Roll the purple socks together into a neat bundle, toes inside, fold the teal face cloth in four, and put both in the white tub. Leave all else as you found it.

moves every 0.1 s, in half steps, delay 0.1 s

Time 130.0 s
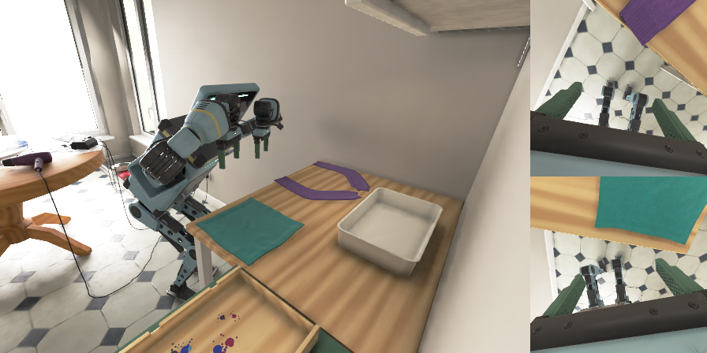C524 R471585469500600500467500406110e433563409 L499598534500600500467500406110e514566607

hold
B501499497
B504497489
B509495478
B514492467
B517489457
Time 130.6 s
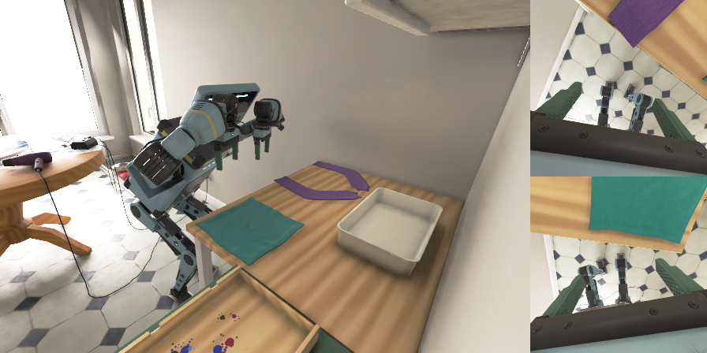C524 R469585463500600500463500407110e430563407 L500598527500600500463500407110e517566602

B520486447
B524484439
B526483433
B528481428
B529480424
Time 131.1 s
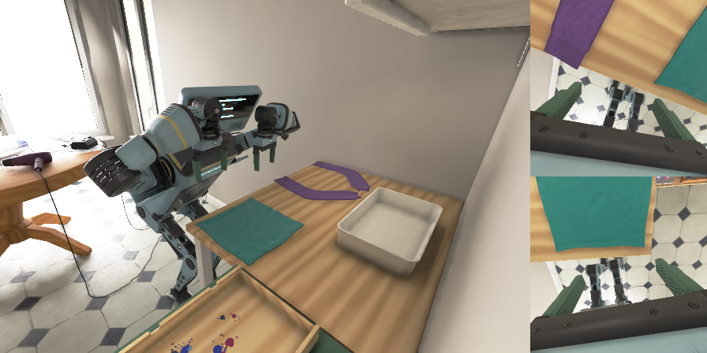C524 R458585436500600500443500418110e409563390 L502598491500600501443500418110e534565563

B530479421
B530479421
B530480423
B529481425
B527482429
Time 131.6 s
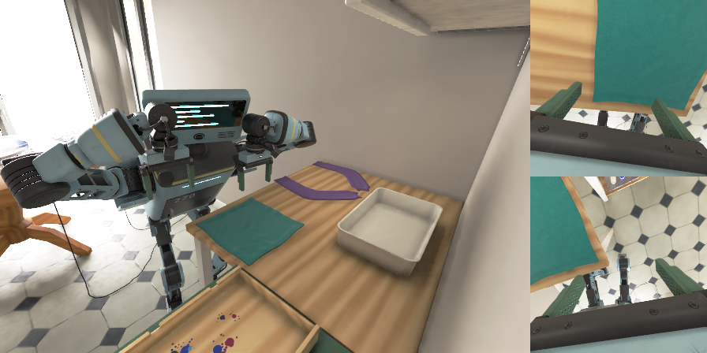C524 R434585405501600500422500438110e374563376 L493598445500600501422500438110e544566505

B525483435
B522485442
B519487450
B516490460
B512493470
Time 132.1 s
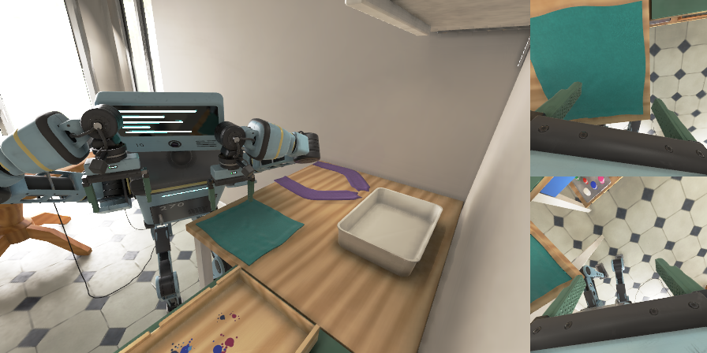C524 R409585386501600500409501458110e340563372 L475598411500600501409500458110e538565452

B508495481
B503498492
hold
hold
hold
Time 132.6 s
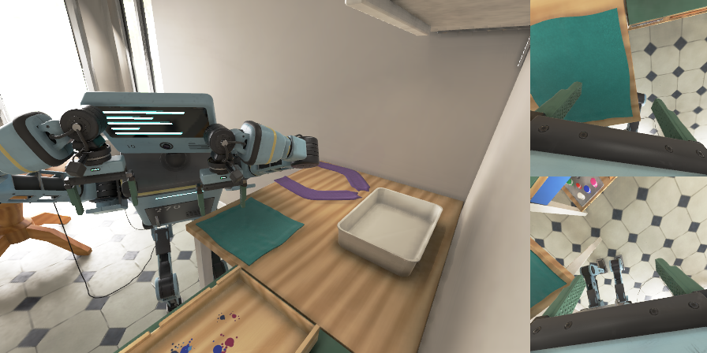C524 R405585384500600500408500461110e335563372 L472598407500600501408500461110e536565445

hold
hold
R500496502 L500496502
R500488502e505498497 L500488502e499500496
R500478502e507492495 L500478500e499496494
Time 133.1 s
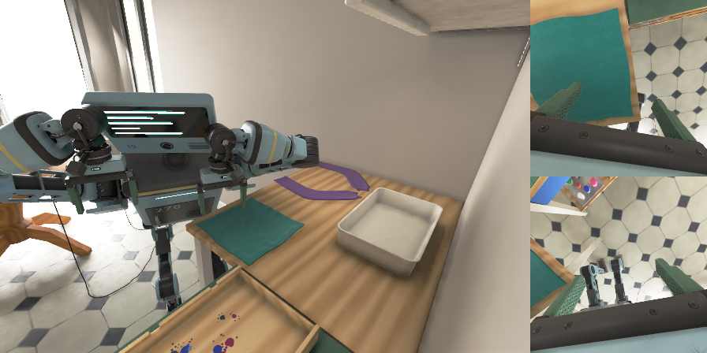C524 R405584384500600500408500461110e336563372 L472597407500600501408500461110e536565445

R500472500e507484497 L500472500e497486495
R500466500498500500500e504476499 L500466502e496478499
R500460500e506470501 L500460502e494472499
R500452502e506464503 L500452500498500500500e494468501
R500450500e503460507 L500450500e492466501
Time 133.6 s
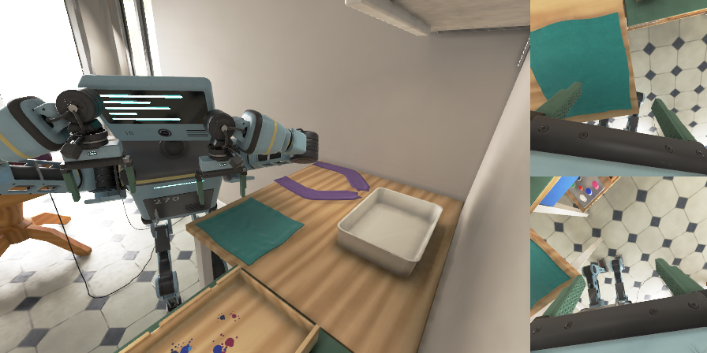C524 R405575384501600499408500461110e337558371 L472588407500600500408500461110e535561444

R500456500e501460506 L500456500e494466501
R500458500e499460508 L500458500e494466501
R500462500e497460508 L500462500e494466501
R500460500e497460508 L500460500e494466501
R500460500e497460508 L500460498e493464503
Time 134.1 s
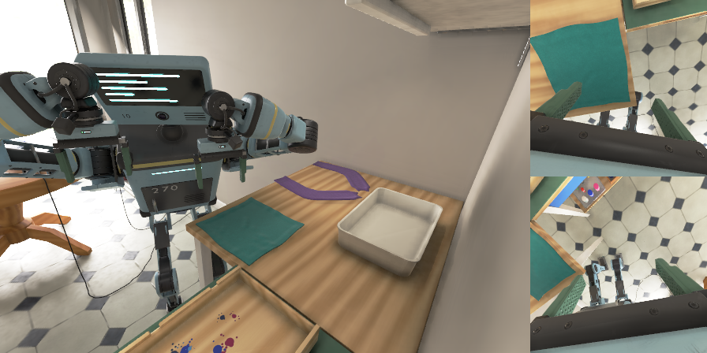C524 R405561384501600499408500461110e338544374 L472575407500600500408500461110e533550445

R500462500e499462506 L500464498e496466501
R500460500e499460506 L500462500e496466501
R500458498e499456508 L500456500e496462501
R500456500e499456508 L500454500e494462501
R500458500e499458508 L500458500e496464501
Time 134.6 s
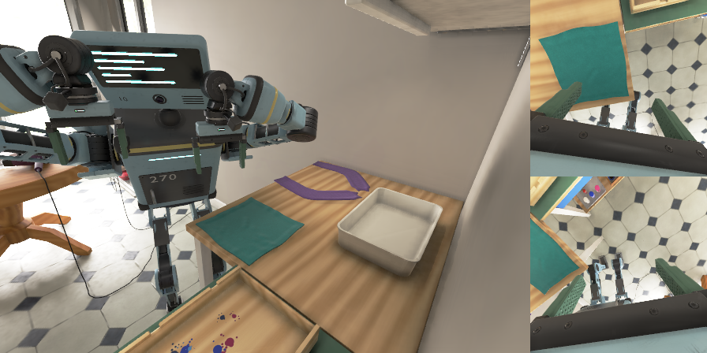C524 R405551384501600499408500461110e337535375 L472564407500600500408500461110e532542445

R500460500e499460506 L500462500e496464501
R500458500e499458506 L500458500e495462503
R500458500e499458508 L500458500e495462503
R500460500e499460506 L500460500e496466501
R500458500e499458506 L500458500e496464501
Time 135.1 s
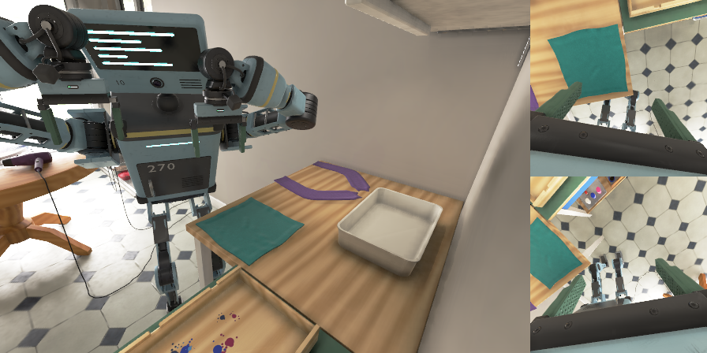C524 R405540384501600499408500461110e337524377 L472553407500600500408500461110e531532446

R500454500e499454508 L500454500e495458503
R500458500e499458506 L500458500e495460503
R500456500e499458506 L500456500e495460503
R500454500e499456508 L500454500e495458505
R500460502e497458508 L500460502e495460505
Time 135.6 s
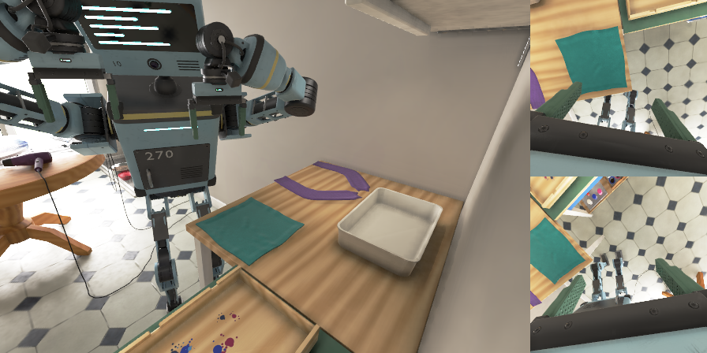C524 R405526384501600499408500461110e337510379 L472540407500600500408500461110e529519447

R500460502498500500500e497458508 L500460502e495460505
R500454500e499454510 L500454500498500498500e493456507
R500456500e499458510 L500458500e493458507
R500462500e499462508 L500464500e495464509
R500460500e499460510 L500458500e492460511
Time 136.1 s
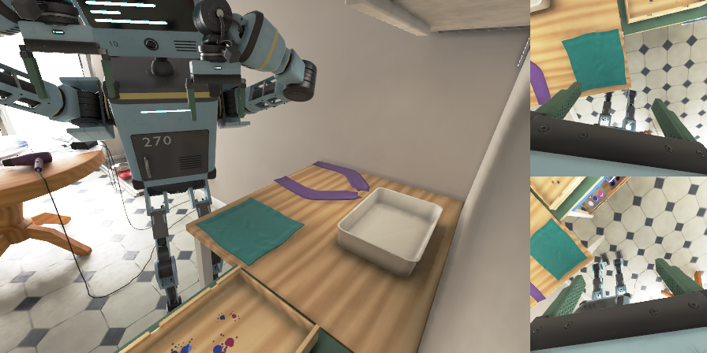C524 R404516384501600499408500461110e337500381 L472530407501600499408501461110e528510449

R500458500e496456514 L502456500e492458513
R500466500e496460514 L502466500e492466513
R502474498e496464516 L500476500502500500500e492470515
R503482496502500500500e496474512 L500484498e492478511
Re499488506 L501494496e493496503
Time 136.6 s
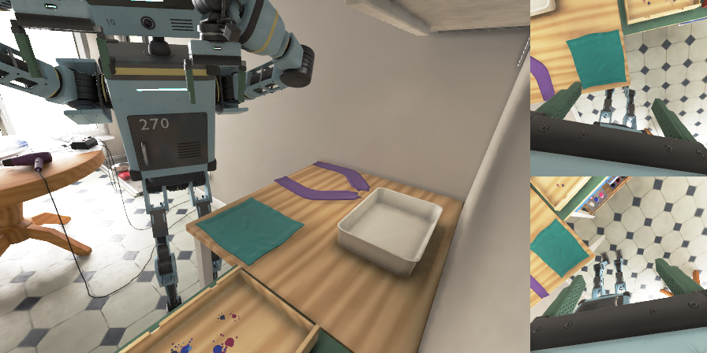C524 R405506384501600499408500461110e336488385 L472520407501600500408500461110e525499453

R501502496502500500500 L501504496502500500500e497510495
R500496498
hold
hold
hold
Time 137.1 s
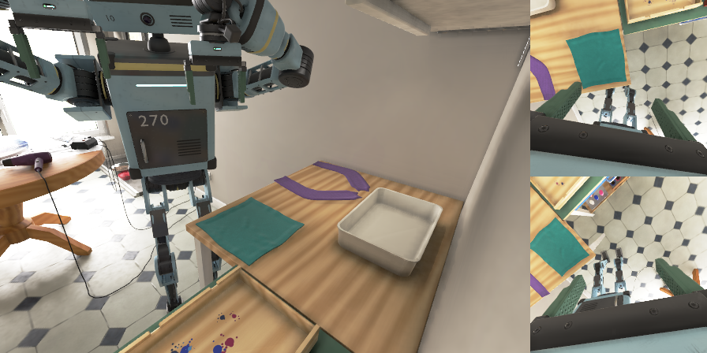C524 R405507383500600500408500461110e336489385 L472521406500600501408501461110e525500452

L524510518500492500496e526492530
L550526534500484500491e551486562
L571536549498478500500e562480586
L580542559500474502494e564484601
L584544561500472502500e559502602
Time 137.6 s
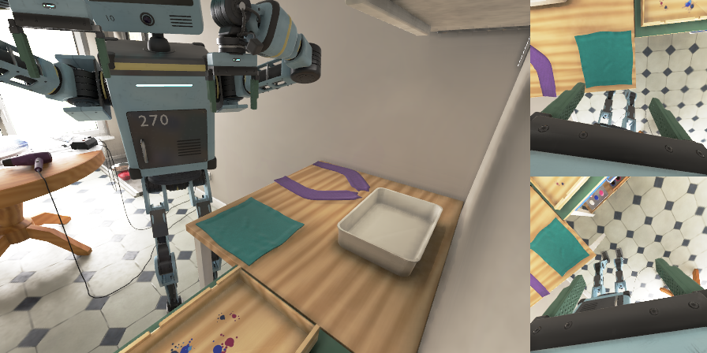C524 R405507384501600500408501461110e336488385 L484527414501600500414501449096e534498463

L584546559500470500495
L586546559500472498500
L586548561500472500494
L586546559500472500500
L584546559500472500495
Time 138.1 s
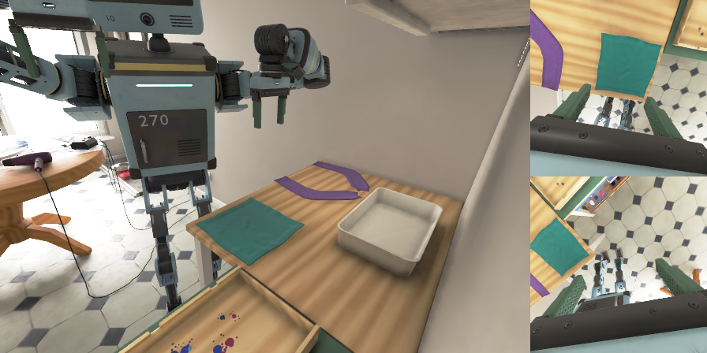C524 R405507384501600500408501461110e336488385 L510541431500600500432500426084e550507495

L584546561500472498500
L584546561500472498494
L586546559500472500500
L586548559502472500495
L586546559502472498500
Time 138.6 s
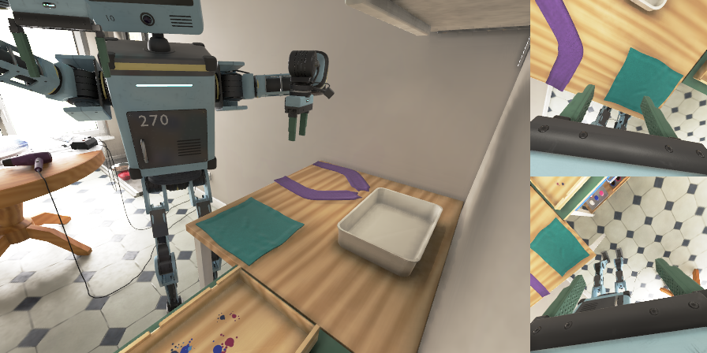C524 R405507384501600500408501461110e336488385 L533555447499600500454500411068e551516521

L584546559500470498494
L586546559500470498500
L586548561500472498495
L586548561500472500500
L584546559500472500494
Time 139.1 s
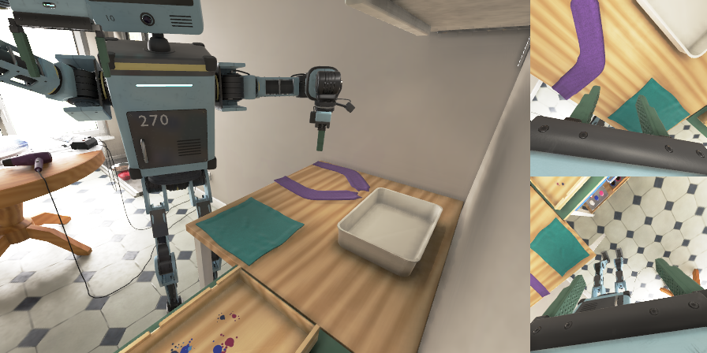C524 R405507384501600500408501461110e336488385 L554566461500600500478500403057e548519537

Re500500502 L584546557500472498500e484512538
L584546559500472498495
L586546559498472498500
L586546561498472498494
L584548561500472500500
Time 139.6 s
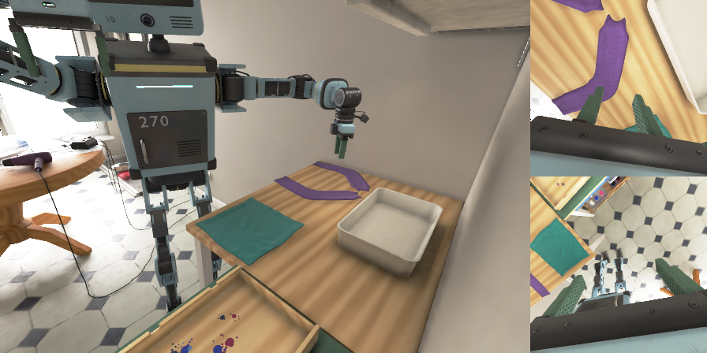C524 R405507384501600500408501461110e336488385 L578579477500600500504500400041e544521547

L584548559500472500495
L586548557500472498500
L584548557500472498494
L584548559500472498500
L582546557500474500497
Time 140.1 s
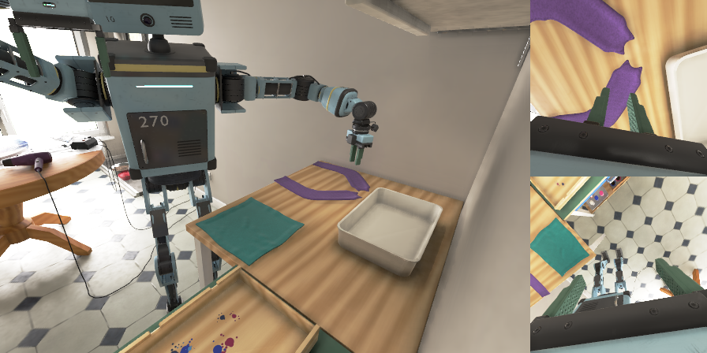C524 R405507384501600500408501461110e336488385 L601593493500600500531500405029e544522545

L570538547500478500500
L552528532500482498500
R500500500 L528514516
hold
hold
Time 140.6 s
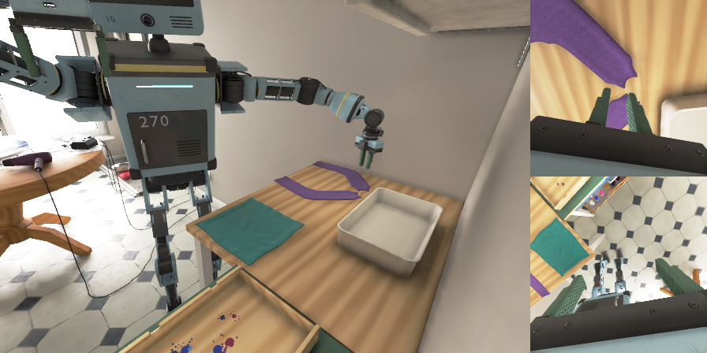C524 R405507384501600500408500461110e336488385 L615600502500600500545500411026e548524536

L500500498
L502506498
L502528498
L504554499500498500500
L507574497
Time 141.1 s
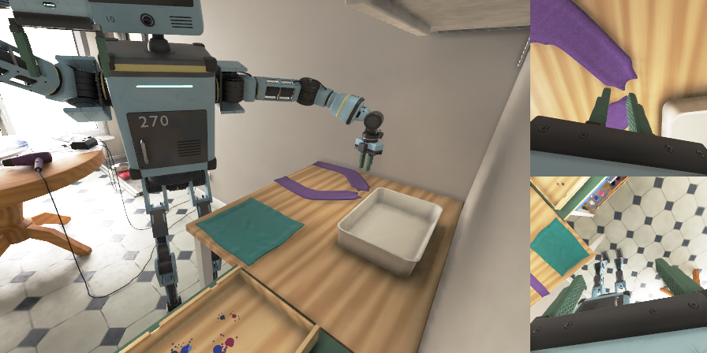C524 R405507384501600500408500461110e336488385 L616604502500600500545500411026e549524534

L506582499
L506574499
L504562501
L502546500500500500500
L500534500
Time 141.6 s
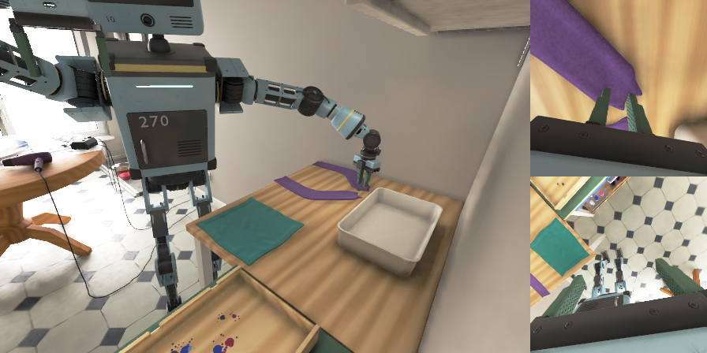C524 R405507384501600500408500461110e336488385 L617624502500600500546500411026e550533522

L500518498
L500506500
hold
hold
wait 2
L502502500500500500490
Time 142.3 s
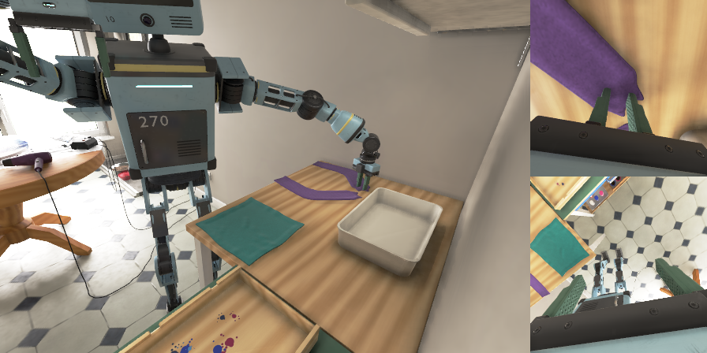C524 R405507384501600500408501461110e336488385 L617627502500600499546499411026e550537519

L502502500500500500490
L502504500500500500490
L500504500500500500492
L500502500500500500495
hold
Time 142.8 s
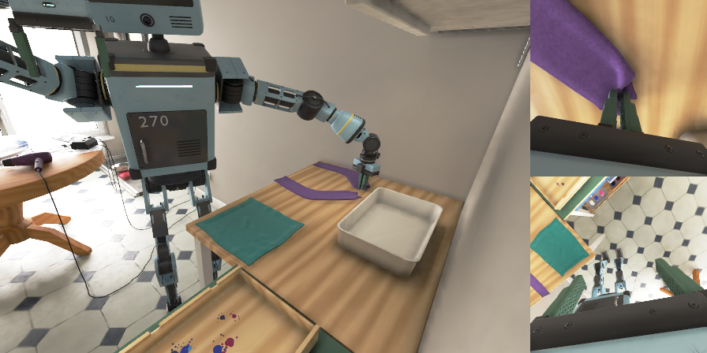C524 R405507384501600500408501461110e336488385 L618627502500600499546499411004e550537519

hold
L498498502
L495478509
L489452521500500500490
L481430532502502500500
L476418537504506503500
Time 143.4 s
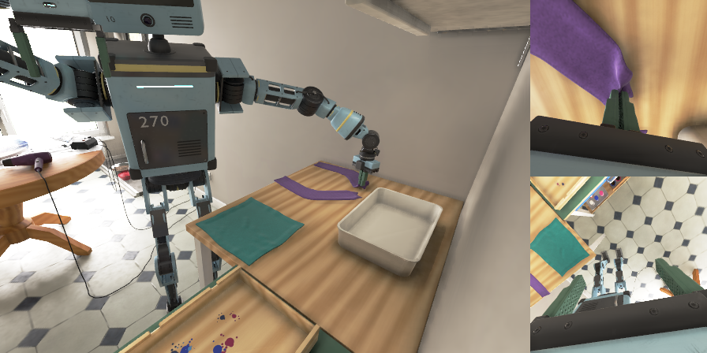C524 R405507384501600500408500461110e336488385 L617622504501600500546499411003e550532526

L474412541508510503500
L471408546513512506500
L471406548515514506500
L471406548515516506500e473488557
L469406548515516508500e475490547
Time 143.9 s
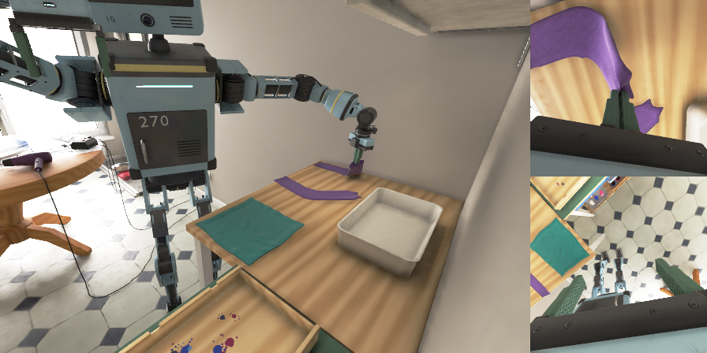C524 R405507384501600500408500461110e336488385 L609595517498600510536510407003e543520549

L469408548515518508500e476488541
L468408550517522509500
L468406550515528510500
L466410552516538513500
L466410553516544515500
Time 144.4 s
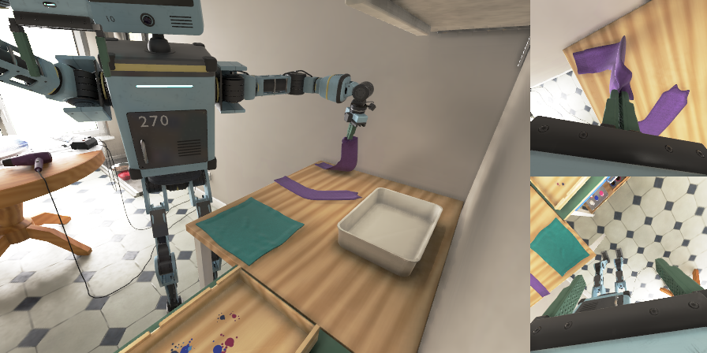C524 R405507384501600500408500461110e336488385 L601572530496597522518522404003e537517558

L465410555516548517500e472456528
L466410553513552520500e466432525
L460410549513556522500e463422521
L453412542510558526500e457416518
L434430520499560534500e449410515
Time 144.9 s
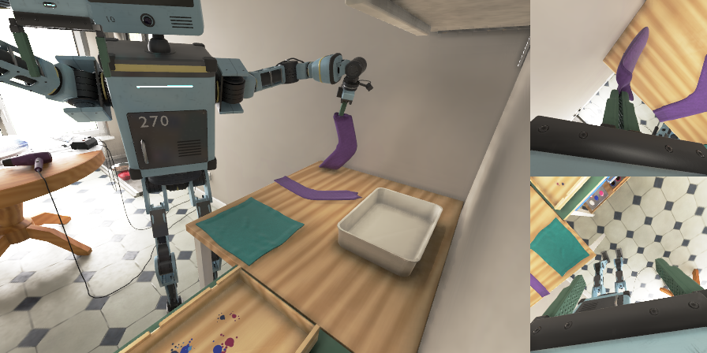C524 R405507384501600500408500461110e336488385 L592548545496593536469533411003e528504566

L416450493488562541500e444410510
L407474470477560543500e443418502
L402490453471556544500e451444505
L403498447465554541500e463484519
L404500449464552537500
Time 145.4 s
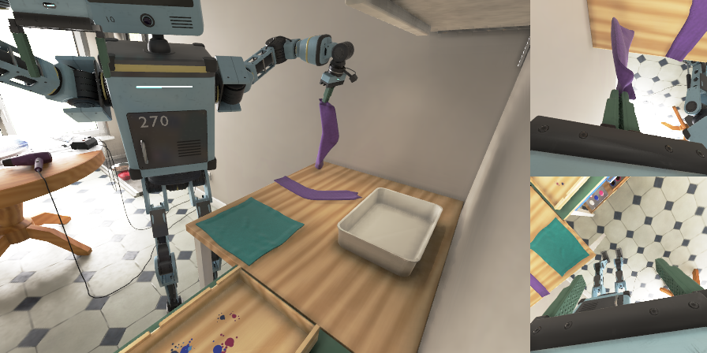C524 R405507384501600500408500461110e336488385 L567536541482594528416500446003e512482570

L408504454469550532500
L412504454474548524500
L414504453477544519500
L418504455480542513500
L421504458484542512500
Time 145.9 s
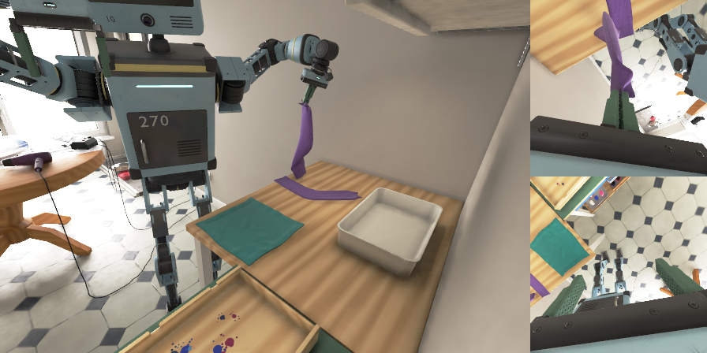C524 R405507384501600500408500461110e336488385 L542536529470594517405471492003e505487577

L421506458484542510500
L422506456485542508500
L423506458485540508500
L433504464487534508500
L446504470489528506500
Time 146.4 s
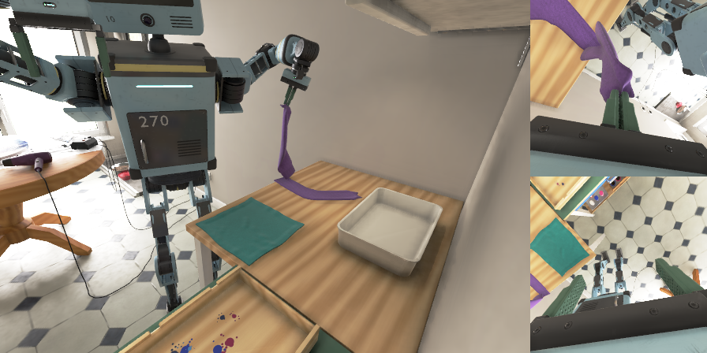C524 R405507384501600500408500461110e336488385 L523537519470594516410467529003e504490579

L470502481493516505500
L491502493
hold
hold
hold
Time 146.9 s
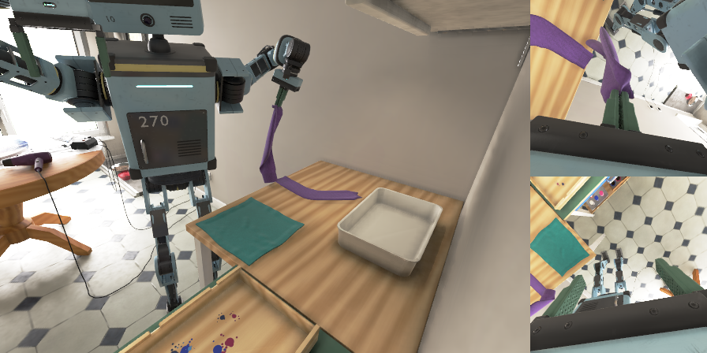C524 R405507384501600500408500461110e336488385 L516537515469594516416465542003e506492579

hold
hold
hold
hold
hold
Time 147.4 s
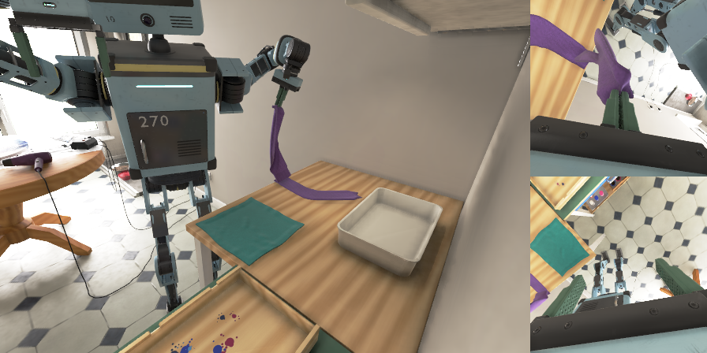C524 R405507384501600500408500461110e336488385 L516537515469594516416465542003e506492579

hold
hold
hold
hold
hold
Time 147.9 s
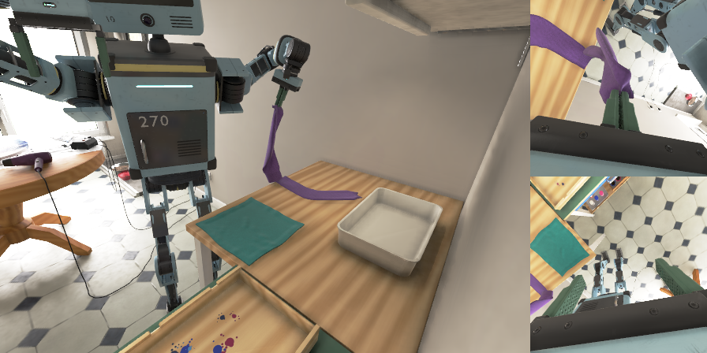C524 R405507384501600500408500461110e336488385 L516537515469594516416465542003e506492579

hold
hold
hold
hold
hold
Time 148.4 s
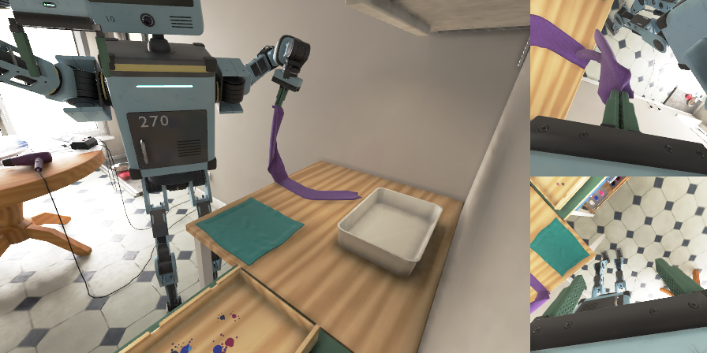C524 R405507384501600500408500461110e336488385 L516537515469594516416465542003e506492579

hold
hold
hold
hold
hold
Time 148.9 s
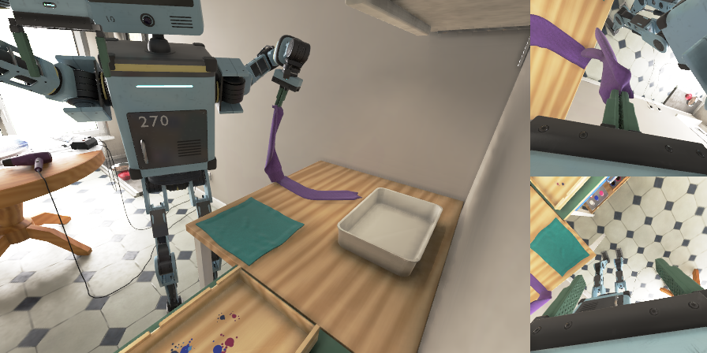C524 R405507384501600500408500461110e336488385 L516537515469594516416465542003e506492579

hold
hold
hold
hold
hold
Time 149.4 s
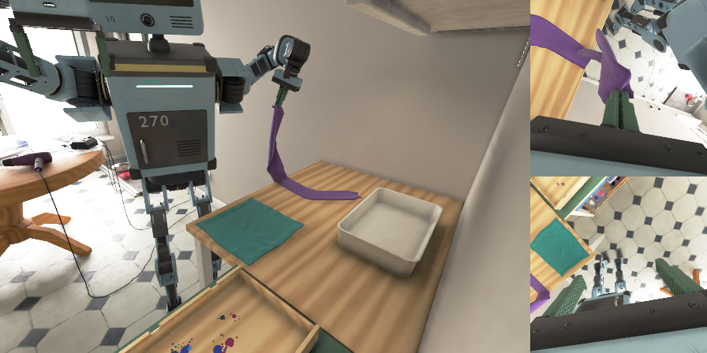C524 R405507384501600500408500461110e336488385 L516537515469594516416465542003e506492579

hold
hold
hold
hold
hold
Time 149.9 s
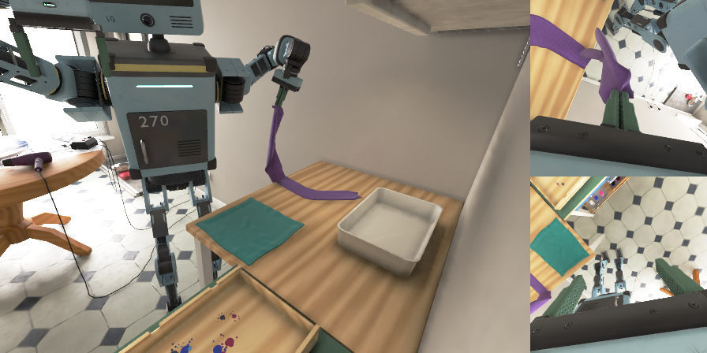C524 R405507384501600500408500461110e336488385 L516537515469594516416465542003e506492579

hold
hold
hold
hold
hold
